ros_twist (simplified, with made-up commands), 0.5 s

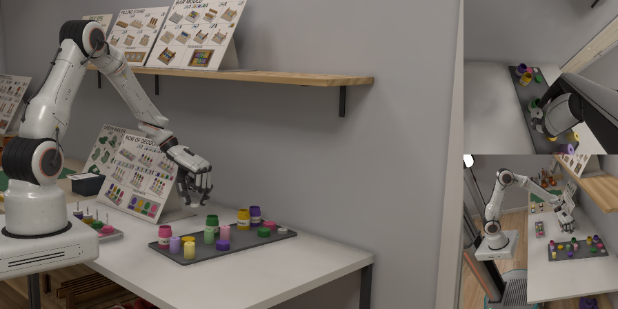R 627 149 121, 1 -1 -100, 69 -72 1, 15, tips 21 40 177, 21 91 178, 9 62 102, -14 58 91, -31 56 82. Base. Camera -337 -1416 626, 57 80 -19, 82 -58 1

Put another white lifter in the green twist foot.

twist: {linear: {x: -0.201, y: 0.107, z: 0.006}, angular: {x: -0.01, y: -0.01, z: 0.00}}
gripper: {position: 0.013}
thumb: {thumb_x: 0.000, thumb_y: 0.000, thumb_z: 0.000}
index: {index_x: 0.000, index_y: 0.000, index_z: 0.000}
middle: {middle_x: 0.000, middle_y: 0.000, middle_z: 0.000}
ring: {ring_x: 0.000, ring_y: 0.000, ring_z: 0.000}
little: {little_x: 0.000, little_y: 0.000, little_z: 0.000}
cmd_vel: {linear: {x: 0.000, y: 0.000}, angular: {z: 0.000}}
